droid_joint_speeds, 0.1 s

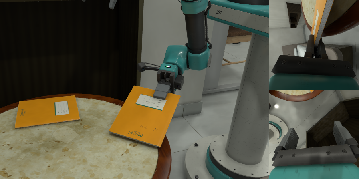R joints 7 40 121 -101 8 -147, 636 -239 834, 33 15 -93, 80 -57 20, 94. L joints -12 89 115 -123 95 -85, 542 73 594, 69 62 -38, -29 -25 -92, 6. Camera 915 675 973, -38 -81 -45, -91 41 3

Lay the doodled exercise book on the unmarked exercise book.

[0.00, 0.00, 0.00, 0.00, 0.00, 0.00, 0.00, -0.06, -0.13, 0.13, 0.06, -0.02, 0.01, 1.00]
